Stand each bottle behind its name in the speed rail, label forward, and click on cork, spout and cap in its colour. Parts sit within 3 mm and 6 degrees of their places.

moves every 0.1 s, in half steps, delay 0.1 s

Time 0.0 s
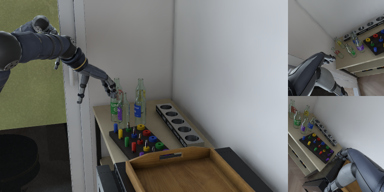C522 R457626572500600500584500555096t515488623i521606624m504606625r487607622l472604602e414561482 L414630684500600500416500445096t515512623i521394624m504394625r487393622l472396602e327619700

hold
R500498500 L500496500
R500490500e500490500 L500490500e500490500
R500480500e500480500 L500480500e500480500
R500470500e500470500 L499472498e498470501
R500462500e500464500 L497464499e500464500
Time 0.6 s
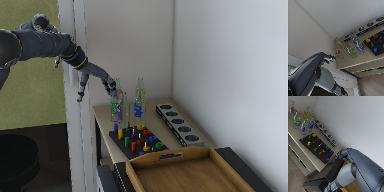C522 R457623572500600500584500555096t515488623i521606624m504606625r487607622l472604602e414559482 L414628684500600500416500445096t515512623i521394624m504394625r487393622l472396602e328617700

R500454500e499458498 L500454500e502458499
R500448500e497456499 L500446500e504454499
R500452500e497458499 L500450500e502454499
R499458498e500460500 L500458500e500460500
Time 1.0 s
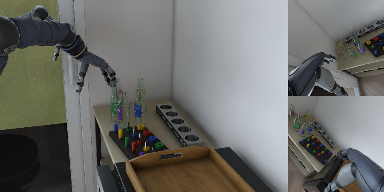C522 R457614572500600500584500555096t515488623i521606624m504606625r487607622l472604602e414551482 L414619684500600500416500445096t515512623i521394624m504394625r487393622l472396602e328608700

R497460499e500458500 L500462500e500460500
R498458501e500456500 L500460500e500458500
R500456500e500456500 L500458500e498456501
R500456500e500458500 L498456501e500456500
